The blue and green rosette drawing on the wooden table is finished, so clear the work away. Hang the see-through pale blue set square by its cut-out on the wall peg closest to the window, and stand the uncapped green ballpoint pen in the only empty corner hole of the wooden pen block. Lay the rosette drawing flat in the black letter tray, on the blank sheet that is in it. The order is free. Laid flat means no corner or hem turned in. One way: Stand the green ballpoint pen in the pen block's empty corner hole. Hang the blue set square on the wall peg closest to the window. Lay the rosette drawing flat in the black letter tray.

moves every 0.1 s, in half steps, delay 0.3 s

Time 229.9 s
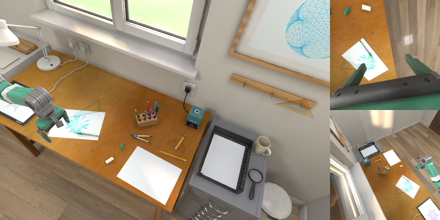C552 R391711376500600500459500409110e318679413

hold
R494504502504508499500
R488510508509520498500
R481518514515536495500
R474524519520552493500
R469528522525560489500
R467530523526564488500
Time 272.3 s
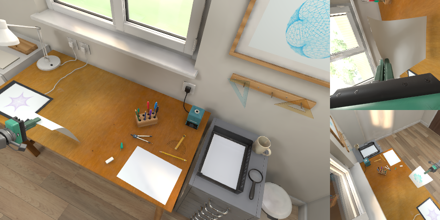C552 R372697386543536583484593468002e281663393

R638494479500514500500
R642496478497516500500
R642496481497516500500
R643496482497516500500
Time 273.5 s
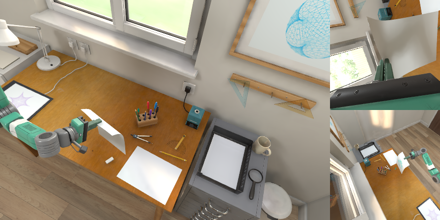C552 R446691380561536571477593473002e335689383

R638498500500514500500
R628498501500512500500e608474521
R602498499500510500500e585476519
R574500500500508500500
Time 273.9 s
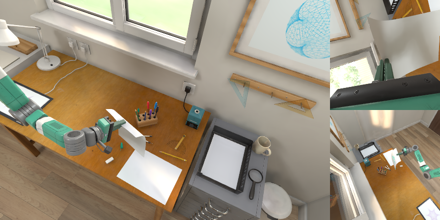C552 R473690379567534566476594475002e360689386

R541502499
hold
hold
hold
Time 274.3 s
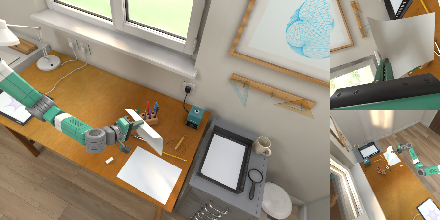C552 R492690380571534562475594477002e379684390

hold
B502500501
B507499502
B514498505
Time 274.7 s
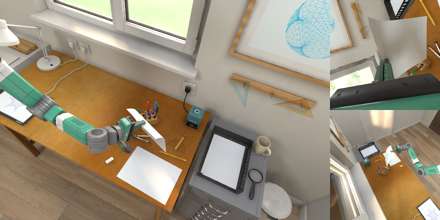C552 R492690380571534561475594477002e379684390

B521496509
B529495512
B536494515
B543492517
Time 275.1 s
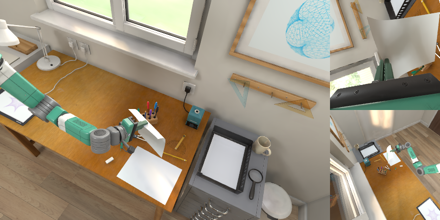C552 R497690380570534562475594477002e383684388

B549489520
B554488522
B559487524
B562484525
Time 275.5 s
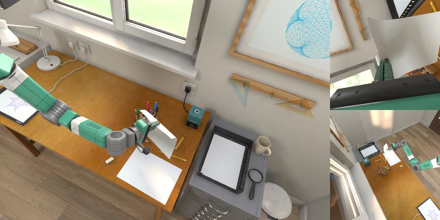C552 R514690379567534566476594475002e400684382

B566482526
B568481527
B569478529
B569476529
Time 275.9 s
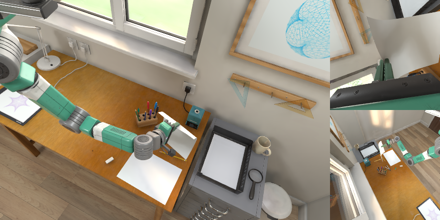C552 R538690379562534571478594474002e424684373

B569475529
B568474529
B565473528
B561473526
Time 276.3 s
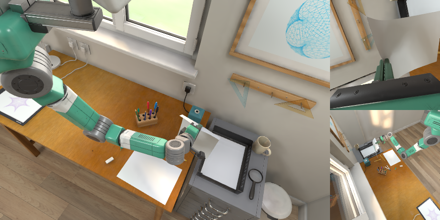C552 R565690378556534576480594472002e452684363

B559473526
B555474524
B549475522
B543477519
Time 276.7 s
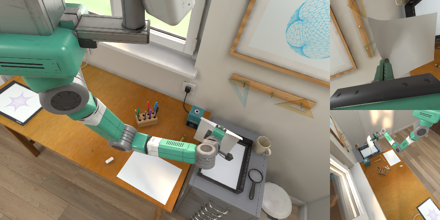C552 R589690378550534580483594470002e477684353

B537480517
B531482514
B525485512
B519489509
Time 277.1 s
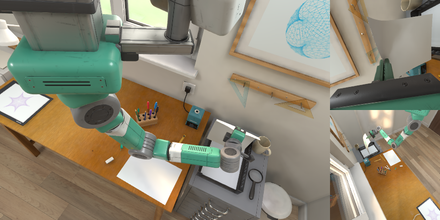C552 R604690377545534582484594470002e492684348

B512493506
hold
hold
hold
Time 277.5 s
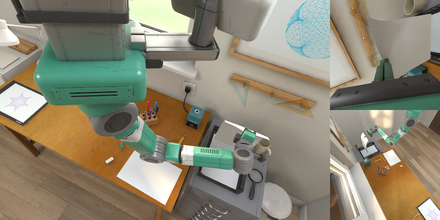C552 R614690377542534584485594469002e504684344

B501500500
hold
hold
hold
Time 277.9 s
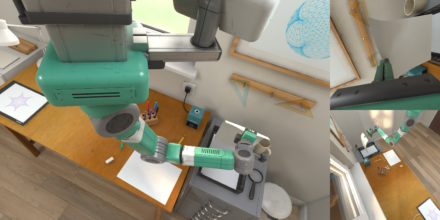C552 R614690377542534584485594469002e505684343

hold
hold
hold
hold
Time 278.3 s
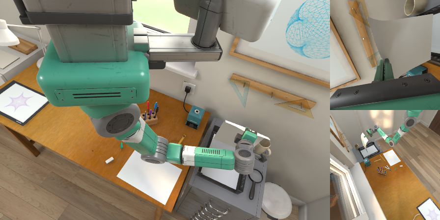C552 R614690377542534584485594469002e505684343

hold
hold
hold
hold
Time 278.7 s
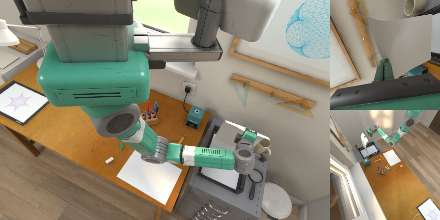C552 R614690377542534584485594469002e505684343

R507520518
R514542535
R522566553500502500500
R523582554
R517590541
R507590518
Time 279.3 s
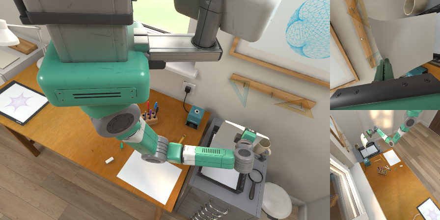C552 R616695381542534584485594469002e506683344

R491580481
R477572449
R464570425496502501500
R461572418494500502500
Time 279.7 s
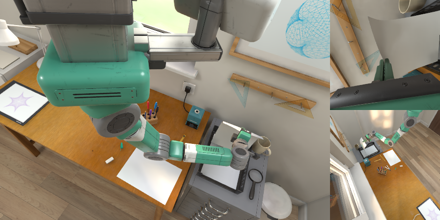C552 R619710388543534584485594469002e508683346

R462576419491500505500
R463582421488500505500
R466590427487500506500
R468596432485500507500
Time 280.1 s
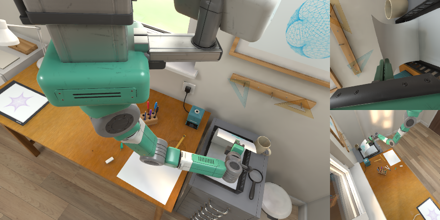C552 R612725374543536583484593467002e503685339

R473596441484500509500
R477594451482500507500
R481588463482500507500
R487582469485500507500
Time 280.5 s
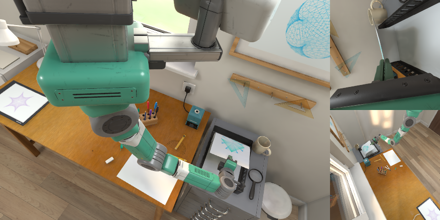C552 R606740361542543580481590461002e503685336

R489570478485500507500
R493558482487500506500
R492550488487500506500
R497544490488500505500
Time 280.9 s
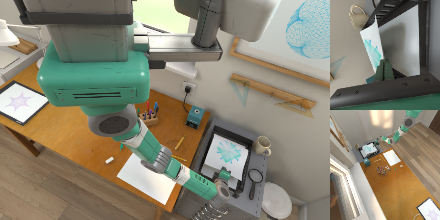C552 R602758353539553575477585452002e508684334

R498528494493500504500
R500512497
hold
hold
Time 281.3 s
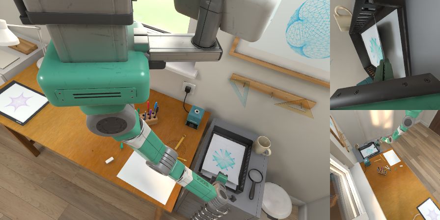C552 R601769351537561570474579445002e514681331

hold
R500498500500500500518
hold
R500500500
hold
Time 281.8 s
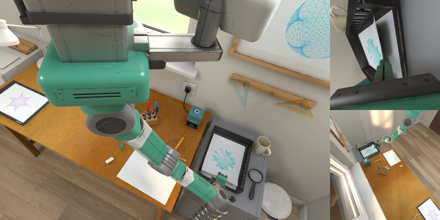C552 R601770350537561570474579444002e514681331

R495494491
R489480475
R482466460
R479456454500500500503
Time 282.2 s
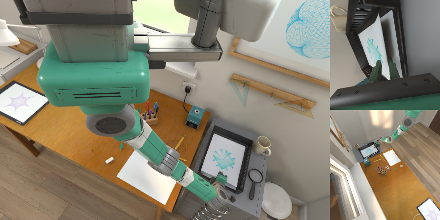C552 R601770350537561570474579444020e514681331

R478442456500500500519
R480428459
R483412465500500500521
R485402468
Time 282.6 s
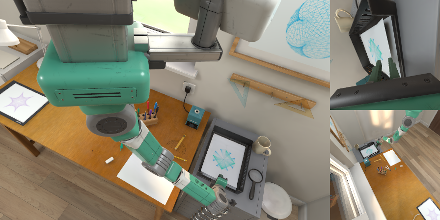C552 R598763343537562570474579444032e505685331

R486406472502500499511
R490426479
R494452490
R499476496
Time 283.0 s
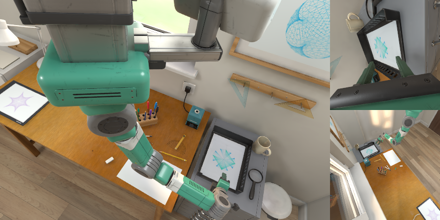C552 R594748336537562569473578444060e497687330

hold
hold
R500500500
hold
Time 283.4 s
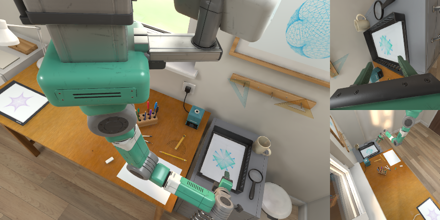C552 R593738333537562569474579444070e494688330

hold
hold
hold
hold
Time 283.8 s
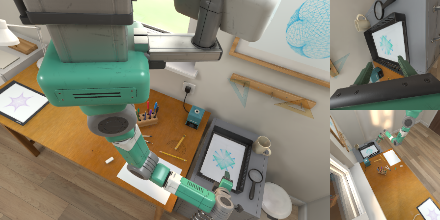C552 R593738333537561569474579444070e494688330

hold
hold
hold
hold
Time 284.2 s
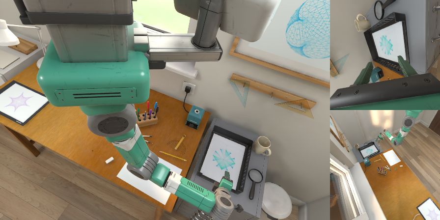C552 R593738333537561570474579444070e494688330

done
